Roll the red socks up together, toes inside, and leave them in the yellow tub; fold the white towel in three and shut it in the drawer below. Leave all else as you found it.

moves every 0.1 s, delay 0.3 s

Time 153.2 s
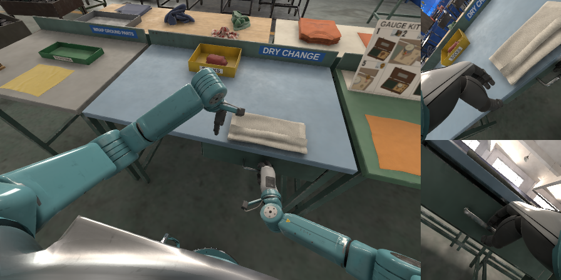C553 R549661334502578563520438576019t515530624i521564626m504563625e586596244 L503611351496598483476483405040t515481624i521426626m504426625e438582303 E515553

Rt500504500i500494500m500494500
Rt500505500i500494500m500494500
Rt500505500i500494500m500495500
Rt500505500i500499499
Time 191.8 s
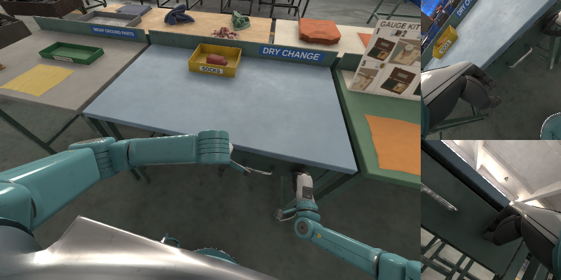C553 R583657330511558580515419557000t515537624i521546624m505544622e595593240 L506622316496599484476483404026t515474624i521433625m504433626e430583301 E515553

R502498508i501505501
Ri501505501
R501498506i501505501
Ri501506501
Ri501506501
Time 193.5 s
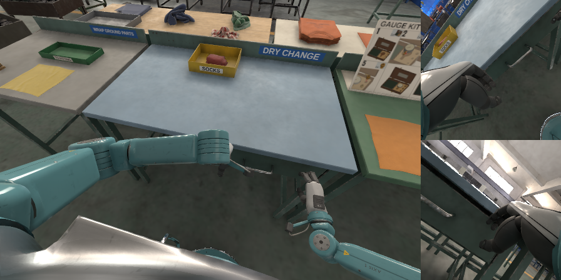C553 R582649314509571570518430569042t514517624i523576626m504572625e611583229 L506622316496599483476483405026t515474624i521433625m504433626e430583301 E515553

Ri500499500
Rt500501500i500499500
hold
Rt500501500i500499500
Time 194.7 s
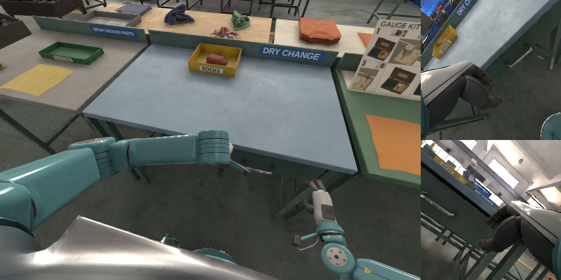C553 R581645305507576564519436574041t515519624i521575626m504575625e617577222 L506622316496599483476483405026t515474624i521433625m504433626e430583301 E515553

done
